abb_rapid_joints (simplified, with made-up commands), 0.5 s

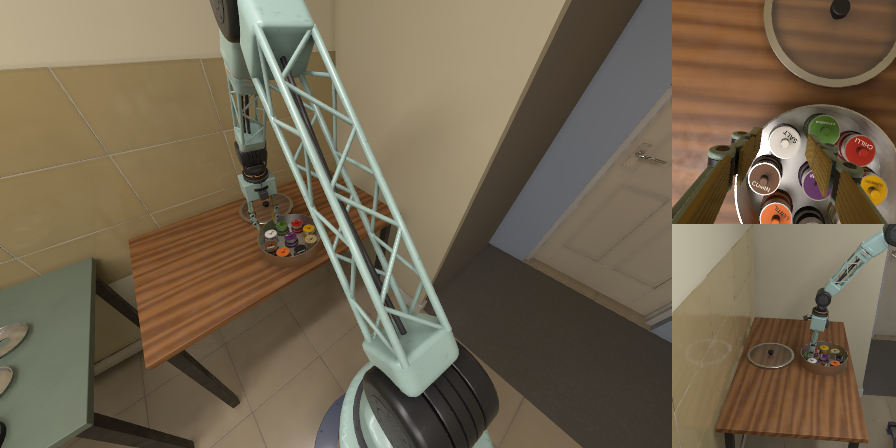R joints 6 42 103 1 29 -1, 843 -78 120, 12 0 -99, -9 -100 -1, 66. Torso joints 151. Base. Camera 46 157 769, 59 -47 -65, -62 -78 0
MoveAbsJ [5.6,41.8,102.8,0.8,28.5,-1.0], v10, fine, tool0;
g_MoveTo 66.1;
Set_torso [151.3];
Set_base [0.0,0.0,0.0];

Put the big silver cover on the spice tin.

MoveAbsJ [7.5,51.6,78.5,0.0,47.7,-0.1], v300, fine, tool0;
